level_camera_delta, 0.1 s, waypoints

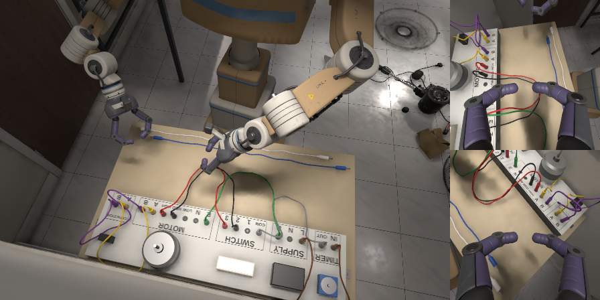R -294 739 411, 28 75 -60, -78 -19 -60, 22, tips 0 -19 130, 0 19 131. L -85 711 345, -63 77 13, 26 5 96, 21, tips 0 19 130, 0 -19 130. Base. Camera 890, -3 89 45, 100 4 0

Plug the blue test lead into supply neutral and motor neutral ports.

R500500500500500500501i500500500 L499500500500500500501t500500500i500499500 B485522486
